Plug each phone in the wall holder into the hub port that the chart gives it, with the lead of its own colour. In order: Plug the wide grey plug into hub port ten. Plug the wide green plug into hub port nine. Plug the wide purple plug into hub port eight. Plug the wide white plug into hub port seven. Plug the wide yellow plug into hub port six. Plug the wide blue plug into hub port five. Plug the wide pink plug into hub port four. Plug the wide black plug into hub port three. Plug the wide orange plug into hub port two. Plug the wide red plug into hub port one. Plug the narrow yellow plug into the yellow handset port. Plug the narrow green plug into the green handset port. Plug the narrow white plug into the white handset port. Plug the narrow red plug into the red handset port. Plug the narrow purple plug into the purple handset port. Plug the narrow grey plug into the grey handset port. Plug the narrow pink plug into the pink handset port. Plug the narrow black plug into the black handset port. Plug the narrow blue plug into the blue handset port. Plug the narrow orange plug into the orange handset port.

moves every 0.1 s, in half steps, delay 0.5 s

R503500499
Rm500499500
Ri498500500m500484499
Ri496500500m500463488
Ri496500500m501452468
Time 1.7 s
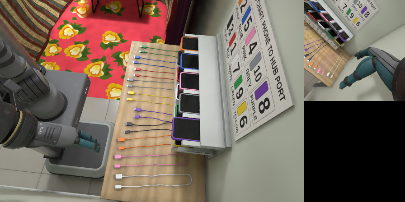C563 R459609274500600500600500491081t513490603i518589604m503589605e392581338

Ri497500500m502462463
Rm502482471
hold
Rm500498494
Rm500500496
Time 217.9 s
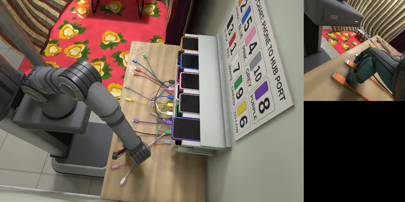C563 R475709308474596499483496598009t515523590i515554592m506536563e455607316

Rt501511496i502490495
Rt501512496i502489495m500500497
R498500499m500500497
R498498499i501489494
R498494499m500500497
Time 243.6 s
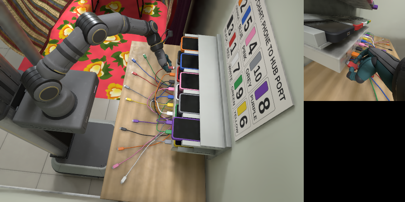C563 R529692393559580493492497400007t515525590i515550592m506538552e451618376

hold
hold
hold
Rt504515493i501483490
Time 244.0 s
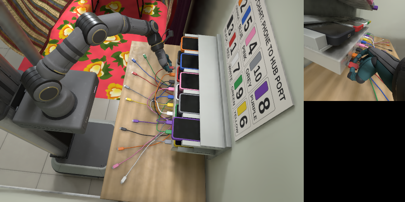C563 R530691392559580493492497400006t514526590i517551592m506538552e451618376

R508498501t504517492i501482488
R512500502i502482488
R515500501t505517491
R517500500
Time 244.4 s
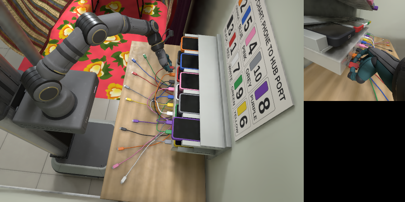C563 R530691392559580493492497400006t514527589i517551592m506538552e451618376

R518500498
R518500496
R520500498
hold
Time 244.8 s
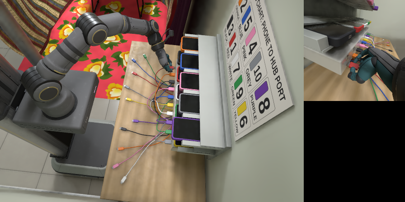C563 R531691392559580493493497400006t513526590i515551592m506538552e452618376

hold
R513500498
hold
hold
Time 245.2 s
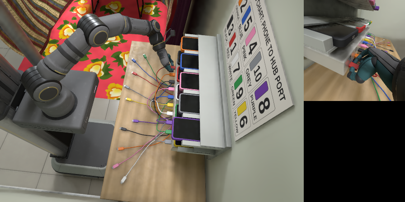C563 R532691393559581493493497400006t515526590i515551592m506538552e452620376

R507500498t502509496i502490495
R503498499t501500500i500499500
Rt500499500i500501500
R501496498t500498500i500502500
R500494500t500497501i500502500
R496488499t500497500i500503500
R492482499t499496500i499506499m500499504
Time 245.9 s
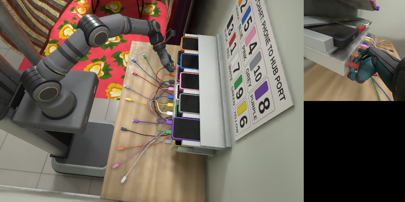C563 R532691392559581493493497400006t514526590i515551592m506538552e453620376

R482476498t500498500i499504499m500499505
R463468496500496500500e470454494
R444464489500488500500m500500505
R446468477497468501500m500500505
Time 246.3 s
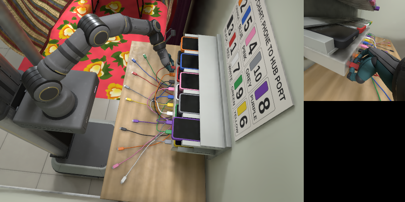C563 R533690393559580493493497400009t514524590i515554592m506538552e452619376

R457480464496448501500
R474492453495434502500m500499503
R480500449495426502500
R483502445495424502500
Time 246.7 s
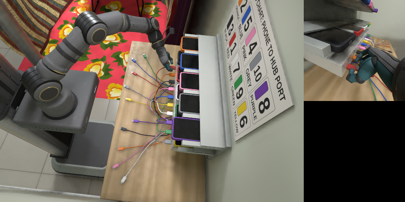C563 R530687393559580494493497400014t514521590i514558592m506537557e450616375

R481504445494426500500
R480504447496430501500
R479504450496434501500
R482502454496440501500
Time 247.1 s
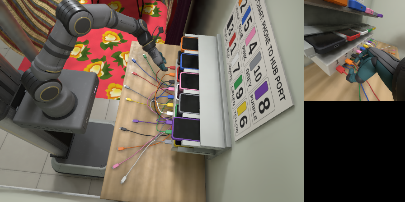C563 R522683389559580507518495402014t514521590i514558592m506537562e442601369

R482502460496446501500
R483500463497454501500
R484500467497456501500
R486500468497458501500
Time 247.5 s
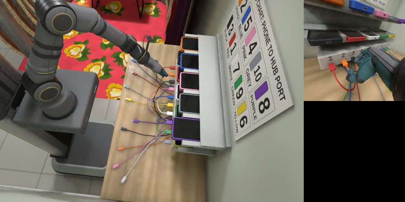C563 R519683381552581528557492418014t514521591i514558592m506536563e434591359

R488500468498458499500
R488498468498460499500
R485498469498460499500
R485498469498458499500
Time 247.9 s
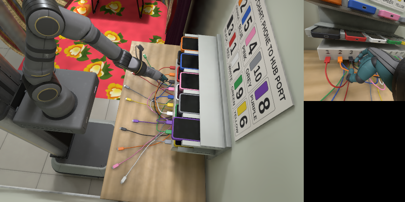C563 R516684375540582541580491440014t514521591i514558592m506536563e431587351

R485500469498458499500
R484500467497456501500
R483500464497454501500
R480500461496450501500
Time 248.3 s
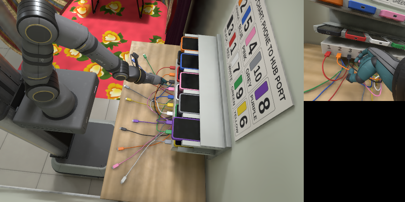C563 R513684370530582548591490460014t514521590i514558592m506536563e430586344

R477500456496444501500
R475500451496438501500
R470500445495432502500
R466502440493426502500
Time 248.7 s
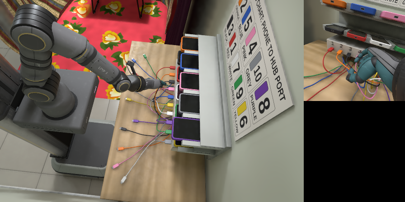C563 R510684365519583553598489483014t514521591i514558592m506536563e431585337

R463504436491424501500
R461506434491422501500
R461508434491422501500
R464512433492420499500
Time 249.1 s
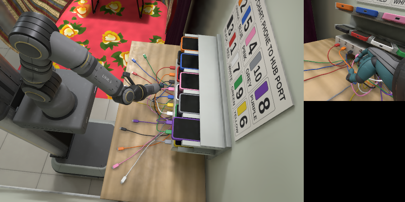C563 R506684358503584554599489513014t514521591i514558592m506536563e432586332

R463518434490420499500
R466528433491422497500
R468540434491424497500
R479558433491432495500
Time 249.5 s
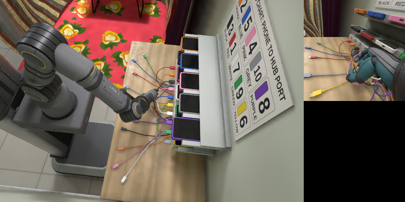C563 R499684348481586547585490552014t514521591i514558592m506536563e438590327

R489572439493442496500
R507572454495462496500
R520560473
R521538488
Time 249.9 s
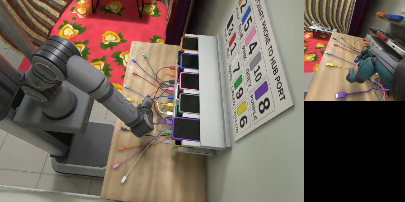C563 R492687337464589529554494584014t514521591i514558592m506536563e445595323

hold
hold
R502502501500500500500
hold
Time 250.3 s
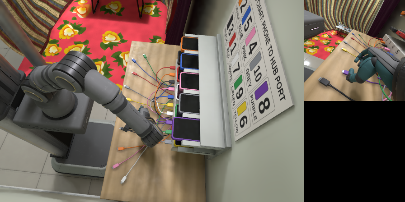C563 R489697326459590512522497597014t514521591i514558592m506536563e454604319

hold
hold
R489506509500498500500
R480516516
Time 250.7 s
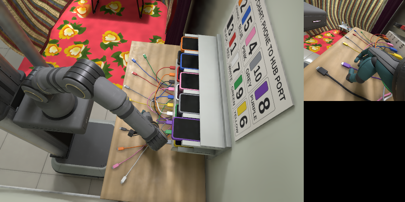C563 R492702325459591511519497598014t514521591i514558592m506536563e457609318

R477528517
R483536513500498500500
R491534508
R496528505
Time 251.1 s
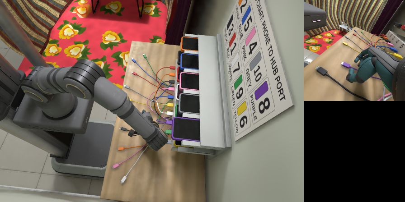C563 R492702325459590511519497598014t514521591i514558592m506536563e457609318

R499516502
hold
hold
Rt499499501
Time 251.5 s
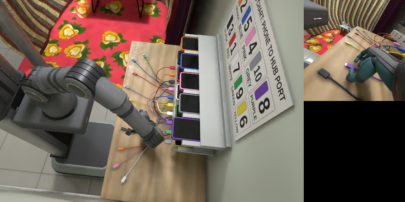C563 R489707327459590510518497598014t514521591i514558592m506536563e458609319

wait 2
Rt500504501i501495500
R498506499
R498504499
R497502501i500495500
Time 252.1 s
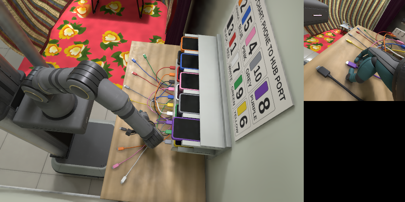C563 R489709328459591510518497598014t515521590i514558591m506536563e459611319

R499496502i500495500
R499492502t499502500
R499486502t499503500i500495500
R500478500t500503500i501495500
R500474500t500500499i500499499
